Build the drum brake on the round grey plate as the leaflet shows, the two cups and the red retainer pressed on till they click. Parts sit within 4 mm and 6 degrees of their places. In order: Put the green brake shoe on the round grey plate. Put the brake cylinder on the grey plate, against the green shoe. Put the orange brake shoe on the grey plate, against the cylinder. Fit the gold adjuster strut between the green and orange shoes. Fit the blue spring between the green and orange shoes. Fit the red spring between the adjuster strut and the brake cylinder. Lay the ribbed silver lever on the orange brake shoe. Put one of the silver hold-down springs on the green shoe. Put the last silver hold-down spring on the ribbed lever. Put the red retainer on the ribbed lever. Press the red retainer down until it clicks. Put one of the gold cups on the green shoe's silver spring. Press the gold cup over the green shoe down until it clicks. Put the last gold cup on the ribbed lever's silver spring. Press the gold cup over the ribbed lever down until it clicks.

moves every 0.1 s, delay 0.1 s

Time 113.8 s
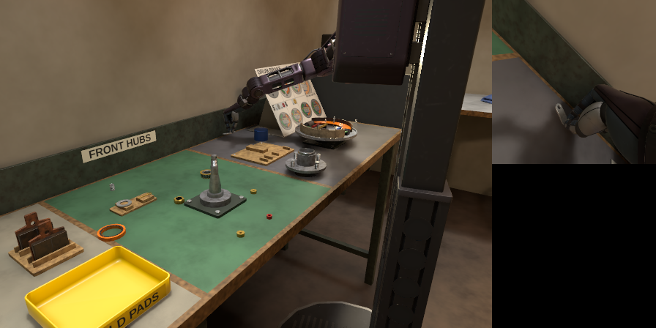C521 R485588585487599500417489554000t512532604i514544606m506537555r492534550l482534545e575525574

R520440509502516525500
R520435509504516525500
R518434508506516525500
R517434508507516524500
R517437507508517524500e521480504
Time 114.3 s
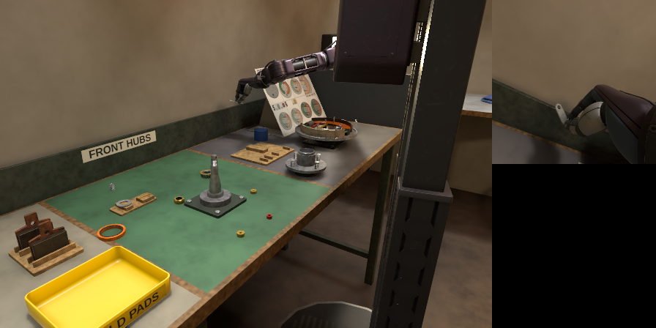C521 R494556591449584517447453571000t512532604i514544606m506537555r492534550l482534545e594516577

R518441507510517524500
R515453506510515522500
R511470504509513517500
R506485502507510512500
hold
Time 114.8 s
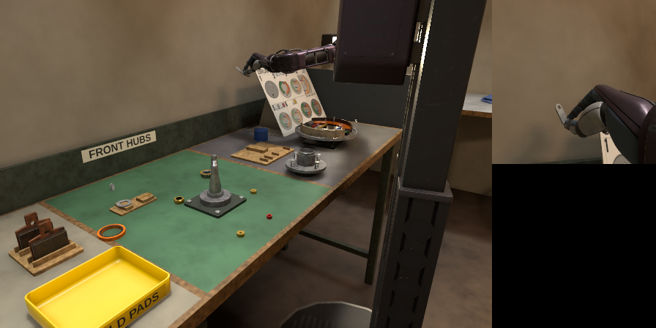C521 R500535594431559542484431570000t512532604i514544606m506537555r492534550l482534545e598514577

R500499500
hold
hold
B500501499
B498505492
B494514480
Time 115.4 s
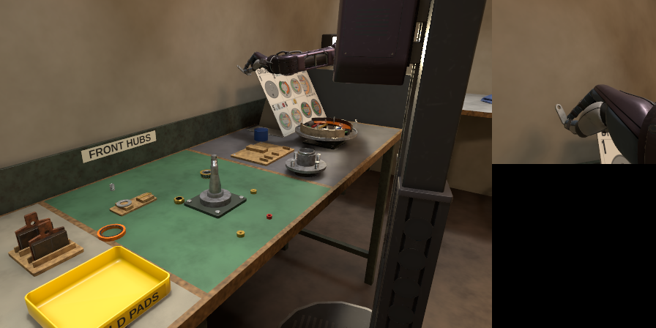C521 R500535595431558544486430570000t513532604i514544606m506537555r492534550l482534545e599515576

B489525465
B486534451
B483542440
B481547432
B480552427
